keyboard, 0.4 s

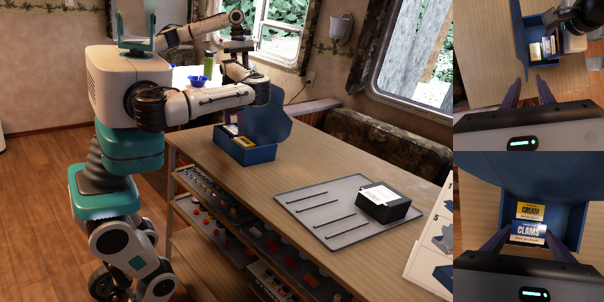R 91 533 1264, 19 97 11, 52 0 -86, 94. L 104 373 1421, 18 97 -19, -84 5 -55, 40. Base. Camera 628, 5 45 89, 99 -11 0

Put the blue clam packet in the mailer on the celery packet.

R> a1 f47 x3
